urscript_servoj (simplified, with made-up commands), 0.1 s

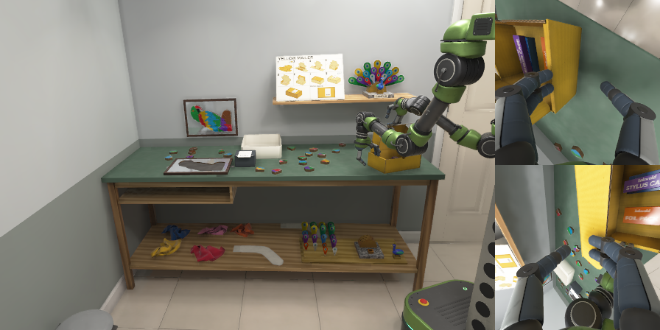R joints -40 13 111 -54 -55 -138, 617 45 276, 71 -2 -70, -70 2 -71, 27, tips 0 -19 145, 12 25 149, -12 25 149. L joints -1 23 81 -9 -103 -92, 608 154 70, 0 -51 -86, 4 86 -51, 71, tips 0 44 145, 12 -44 147, -12 -44 146. Torso joints 636. Base. Camera -905 1356 703, 90 -29 -33, -32 -95 -4
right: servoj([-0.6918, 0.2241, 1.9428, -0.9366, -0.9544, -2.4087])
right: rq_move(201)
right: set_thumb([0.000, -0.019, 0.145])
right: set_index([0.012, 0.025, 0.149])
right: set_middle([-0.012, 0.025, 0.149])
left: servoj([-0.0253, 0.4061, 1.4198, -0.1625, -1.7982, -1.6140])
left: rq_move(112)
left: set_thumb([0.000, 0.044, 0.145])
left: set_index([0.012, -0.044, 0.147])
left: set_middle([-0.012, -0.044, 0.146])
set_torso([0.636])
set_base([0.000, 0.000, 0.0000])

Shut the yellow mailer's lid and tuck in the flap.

right: servoj([-0.6890, 0.2220, 1.9324, -0.8721, -1.0096, -2.4381])
right: rq_move(178)
right: set_thumb([0.000, -0.024, 0.145])
right: set_index([0.012, 0.034, 0.148])
right: set_middle([-0.012, 0.034, 0.148])
left: servoj([-0.0331, 0.4046, 1.4090, -0.1805, -1.7912, -1.6066])
left: rq_move(143)
left: set_index([0.012, -0.037, 0.147])
left: set_middle([-0.012, -0.038, 0.147])
